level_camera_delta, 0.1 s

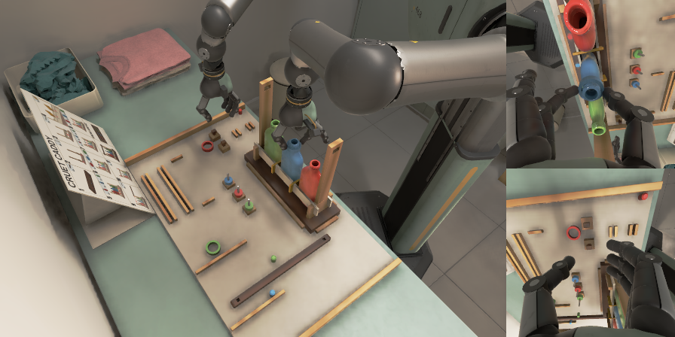R -114 795 809, -1 100 -1, 83 1 56, 49, tips 0 -34 145, 23 32 147, 0 33 146, -23 33 146. L 101 742 643, 0 100 -1, -94 0 -34, 35, tips 0 27 145, 23 -84 142, 0 -25 146, -23 -84 142. Base. Camera 949, -1 80 60, 100 1 0

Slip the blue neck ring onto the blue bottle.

R500500500500500500501t500500500i500500500m500501500r500500500 L501501501500500500485t500497499i500500500m500504499r500500500 B500500500
